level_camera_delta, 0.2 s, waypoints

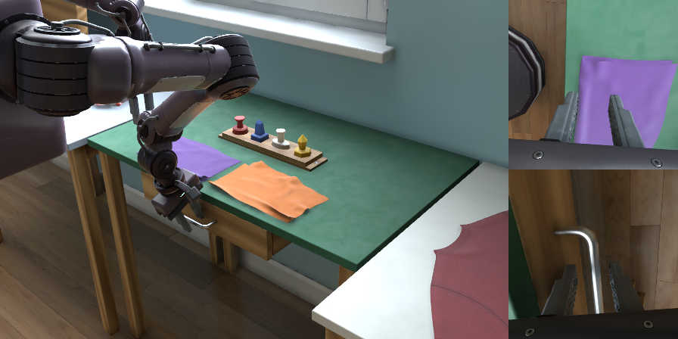R -172 756 1158, 25 93 28, -62 37 -69, 32. L -304 584 1380, 0 100 0, 67 0 74, 32. Base. Camera 1430, -2 47 88, 100 4 0

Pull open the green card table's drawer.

R501503500500500500500 L500500500 B500500500
